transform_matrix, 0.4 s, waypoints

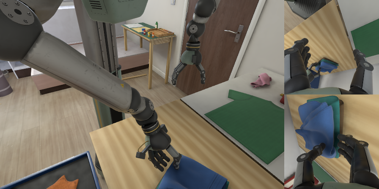R 499 -316 69, 53 -4 -85, -85 4 -53, 32, tips 0 -26 145, 23 24 147, 0 24 146, -23 24 147. L 415 42 207, 10 -15 -98, 87 50 1, 122, tips 0 71 145, 23 -69 147, 0 -69 146, -23 -69 147. Base. Camera 580 -618 594, -44 67 -59, 84 55 0
right matrix: -0.055 -0.846 0.530 0.499 -0.998 0.042 -0.036 -0.316 0.008 -0.531 -0.847 0.069; gripper: 0.032; thumb: 0.000 -0.026 0.145; index: 0.023 0.024 0.147; middle: 0.000 0.024 0.146; ring: -0.023 0.024 0.147
left matrix: -0.488 0.867 0.097 0.415 0.854 0.498 -0.151 0.042 -0.180 0.009 -0.984 0.207; gripper: 0.122; thumb: 0.000 0.071 0.145; index: 0.023 -0.069 0.147; middle: 0.000 -0.069 0.146; ring: -0.023 -0.069 0.147
base: 0.000 0.000 0.000

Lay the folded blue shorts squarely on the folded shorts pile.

right matrix: -0.055 -0.846 0.530 0.497 -0.998 0.042 -0.036 -0.318 0.008 -0.531 -0.847 0.096; gripper: 0.043; thumb: 0.000 -0.032 0.145; index: 0.023 0.031 0.147; middle: 0.000 0.030 0.146; ring: -0.023 0.030 0.147
left matrix: -0.489 0.867 0.095 0.415 0.855 0.498 -0.147 0.043 -0.175 0.009 -0.985 0.207; gripper: 0.121; thumb: 0.000 0.070 0.145; index: 0.023 -0.069 0.146; ring: -0.023 -0.069 0.146
